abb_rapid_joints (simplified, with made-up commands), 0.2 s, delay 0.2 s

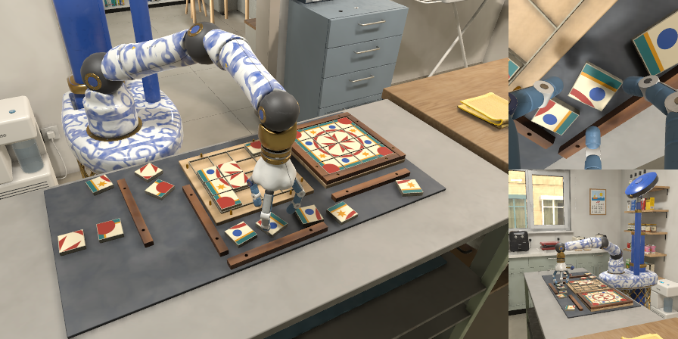R joints -50 65 -66 60 56 83 -20, 611 227 56, -1 -1 -100, 95 30 -1, 69, tips 0 -43 146, 37 21 147, -37 21 147. Torso joints 520. Base. Camera 1181 -119 680, -70 37 -61, 46 89 1
MoveAbsJ [-49.8,65.4,-65.7,60.5,56.0,83.3,-20.4], v10, fine, tool0;
g_MoveTo 69.4;
Set_thumb [0.0,-42.9,146.4];
Set_index [36.6,21.1,146.5];
Set_middle [-37.3,21.2,146.6];
Set_torso [520.4];
Set_base [0.0,0.0,0.0];

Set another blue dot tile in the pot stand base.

MoveAbsJ [-50.5,65.7,-65.2,62.0,56.3,81.8,-20.8], v50, fine, tool0;
g_MoveTo 69.6;
Set_index [36.7,21.1,146.5];
Set_middle [-36.9,21.7,146.6];
Set_base [0.0,0.1,0.0];
